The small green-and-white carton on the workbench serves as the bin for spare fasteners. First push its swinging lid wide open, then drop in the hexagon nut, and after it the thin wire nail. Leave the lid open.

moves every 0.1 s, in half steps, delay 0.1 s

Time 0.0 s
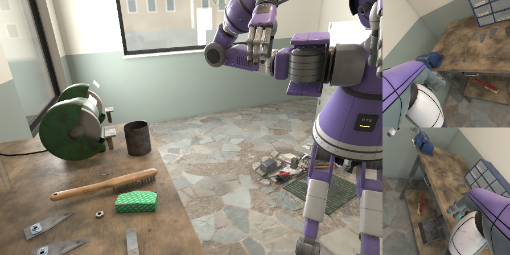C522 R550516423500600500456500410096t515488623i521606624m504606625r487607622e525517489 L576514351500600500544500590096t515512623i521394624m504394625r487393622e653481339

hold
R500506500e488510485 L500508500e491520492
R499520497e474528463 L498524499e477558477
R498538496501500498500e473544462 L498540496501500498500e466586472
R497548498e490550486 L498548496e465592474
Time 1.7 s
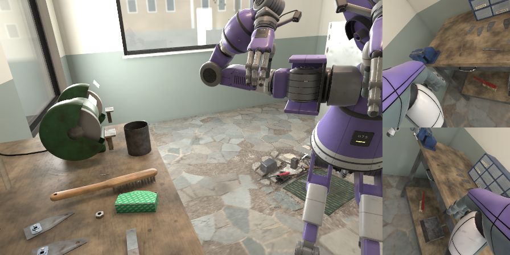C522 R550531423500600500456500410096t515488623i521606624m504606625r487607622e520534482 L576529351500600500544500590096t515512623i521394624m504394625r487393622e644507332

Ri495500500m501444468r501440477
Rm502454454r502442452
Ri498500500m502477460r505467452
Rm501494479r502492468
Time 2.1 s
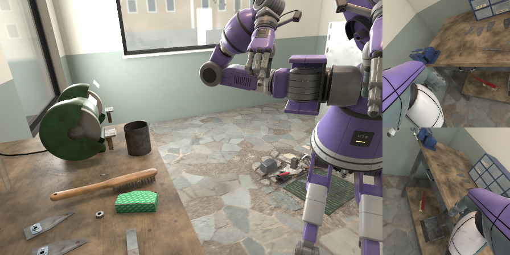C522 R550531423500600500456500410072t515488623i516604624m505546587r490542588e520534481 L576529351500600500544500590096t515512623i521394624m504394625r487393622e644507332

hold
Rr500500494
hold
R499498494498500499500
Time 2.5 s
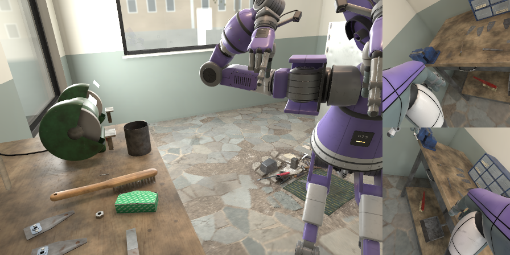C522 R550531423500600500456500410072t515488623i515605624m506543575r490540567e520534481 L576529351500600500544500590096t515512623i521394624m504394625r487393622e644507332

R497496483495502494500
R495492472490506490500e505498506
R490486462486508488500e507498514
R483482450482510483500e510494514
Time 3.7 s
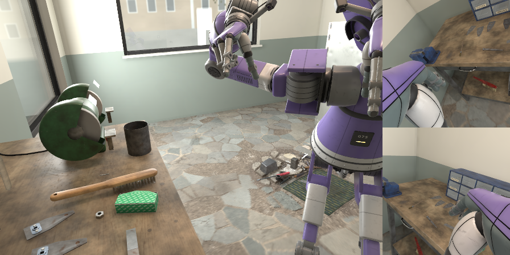C522 R524521386517586452428478434072t515488623i515606624m506543575r490540566e525527488 L576529351500600500544500590096t515512623i521394624m504394625r487393622e644507332

R379502454471524514500e525456512
R384508467477518520500e523456509
R392516477480512525500e522454503
R404522488485506529500e521452497
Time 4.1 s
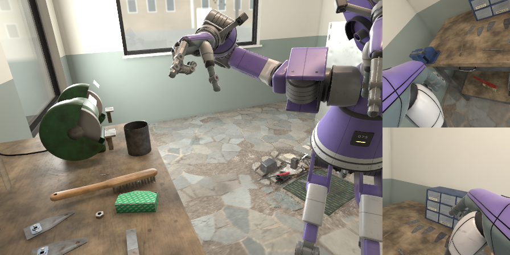C522 R498521375500576435423459451072t515488623i515606624m506543575r490540566e530518490 L576529351500600500544500590096t515512623i521394624m504394625r487393622e644507332

R420530496491498530500e518450491
R438536502500492529500e515452488
R454542507505486528500e512454482
R469548513509480523500
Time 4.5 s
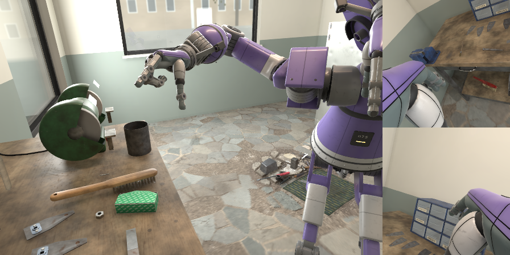C522 R481528374486572432436442450072t515488623i515606624m506543575r490540566e534507487 L576529351500600500544500590096t515512623i521394624m504394625r487393622e644507332

R483552518514476519500
R494552520516474516500e507464476
R504552522518476510500e504472476
R509550526518476505500e504472476
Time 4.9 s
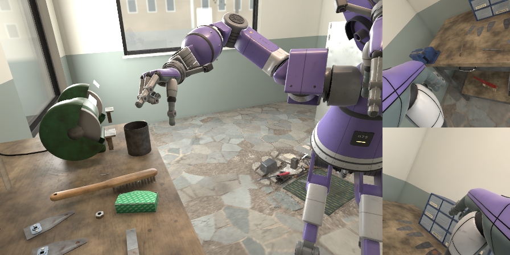C522 R478540378488577438455440434072t515488623i515606624m506543575r490540566e536498482 L576529351500600500544500590096t515512623i521394624m504394625r487393622e644507332

R511544527519478504500e505474475
R510536524516482501500
R511530520513486499500
R507520514510490500500
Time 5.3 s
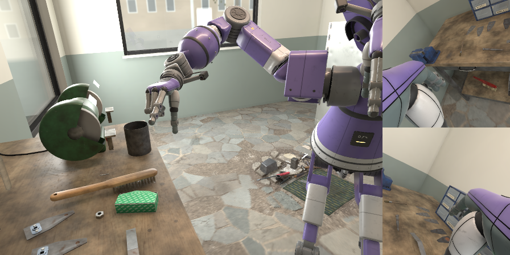C522 R481549384495584447467448421072t515488623i515606624m506543575r490540566e537494478 L576529351500600500544500590096t515512623i521394624m504394625r487393622e644508332

R504512508507494500500
R502504504
hold
R500500500
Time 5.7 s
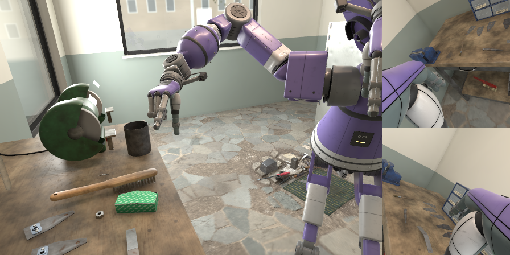C522 R482551386497587450470452418072t515488623i515606624m506543575r490540566e537492476 L576529351500600500544500590096t515512623i521394624m504394625r487393622e644507332

hold
R497502498t500502501i500498501
R482516490t500508501i500492501
R466532482t500512501i500488501
R449548472t500514501i500489500
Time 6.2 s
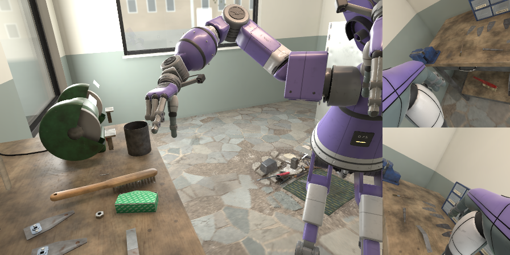C522 R479554385497587450470452418065t515491624i515599626m506543575r490540566e535493475 L576529351500600500544500590096t515512623i521394624m504394625r487393622e644507332

R439558466i500493498
R434564462498500499500i500492491
R435560463t500500497i500495492e444554447
R447550471t500502496i500497493
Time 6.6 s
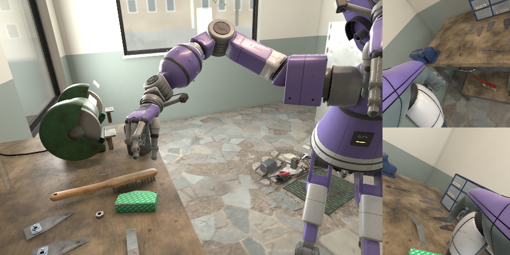C522 R466566377499587450470452418045t515504625i516585621m506543575r490540566e523504467 L576529351500600500544500590096t515512623i521394624m504394625r487393622e644507332

R463536480t500504493
R480518491t499504493
R492506497t500503498i500498500
Rt500499500i499500500
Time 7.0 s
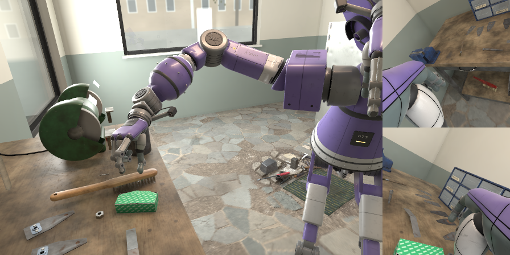C522 R459573374498586450470452418040t515509618i516585616m506543575r490540566e516511460 L576529351500600500544500590096t515512623i521394624m504394625r487393622e644507332

Rt500500498
R498504499
R498524492500498500500
R498548484502496501500
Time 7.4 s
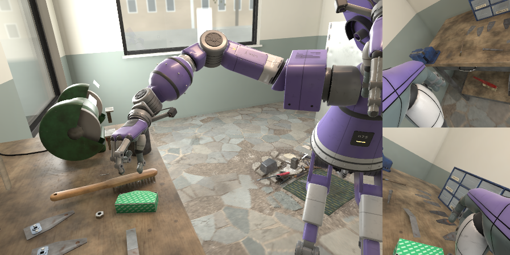C522 R459574373498586450470451418040t515509616i515584616m506543575r490540566e516512460 L576529351500600500544500590096t515512623i521394624m504394625r487393622e644507332

R498564482e480540479
R497564479500498500500e481540475
R499542477500498500500
R497514479
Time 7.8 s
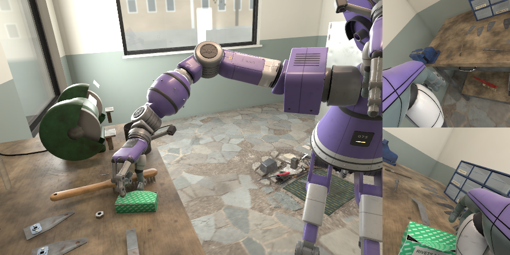C522 R459587369499587450472452417040t515509616i515584616m506543575r490540566e512520455 L576529351500600500544500590096t515512623i521394624m504394625r487393622e644507332

R500490486
R500474493 L500500500
R500472493
R501476488
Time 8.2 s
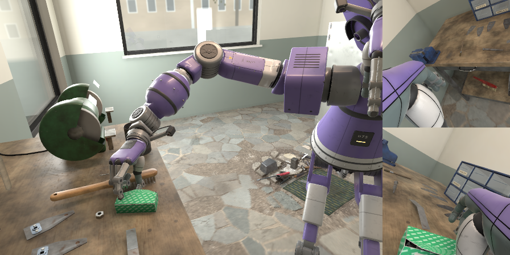C522 R459584366499587450473452417040t515509616i515584616m506543575r490540566e511520453 L576529351500600500544500590096t515512623i521394624m504394625r487393622e644507332

R500478486
R501478484
R500480486
R498482484
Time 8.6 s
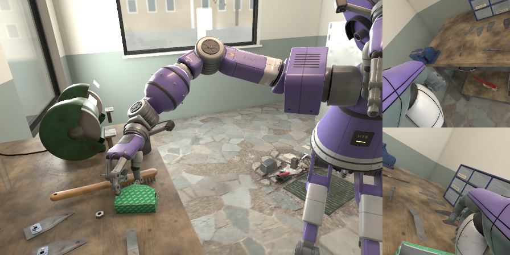C522 R459579363499587450473452417040t515509616i515584616m506543575r490540566e512516451 L576529351500600500544500590096t515512623i521394624m504394625r487393622e644507332

R500484483
R500488483
R500490483
R499490480
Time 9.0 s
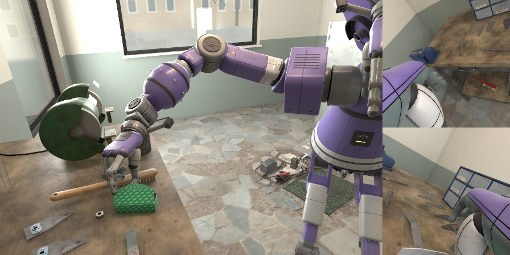C522 R459576359499587450473452417040t515509616i515584616m506543575r490540566e512514448 L576529351500600500544500590096t515512623i521394624m504394625r487393622e644507332

R499492480
R500496478
R500500478
R499502480
